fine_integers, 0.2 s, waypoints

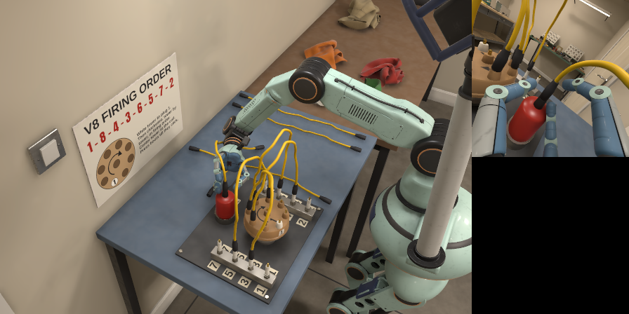R 472 269 966, -39 92 -1, 92 39 3, 46, tips 0 -33 147, 26 15 146, -24 16 146. Base. Camera -1 1006 1904, 37 -63 -69, -86 -52 1
47166,26862,96583,-8951,-13938,-9324,4555,0,-3330,14665,2584,1533,14568,-2442,1560,14577,0,0,0

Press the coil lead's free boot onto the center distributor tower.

48199,25150,96583,-8948,-13936,-9320,4724,0,-3269,14684,2721,1570,14598,-2618,1589,14613,25,-38,0
